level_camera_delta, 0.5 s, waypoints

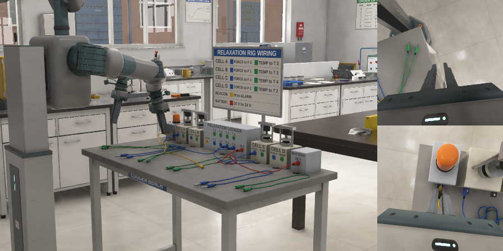R -134 491 2707, 20 97 16, 61 0 -79, 11. L -404 424 2672, -23 97 -11, -46 0 89, 23. Base. Camera 542, 0 17 99, 100 1 0

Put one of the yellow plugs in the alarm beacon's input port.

R516499512501500499489 L500500500500500500500 B500500500
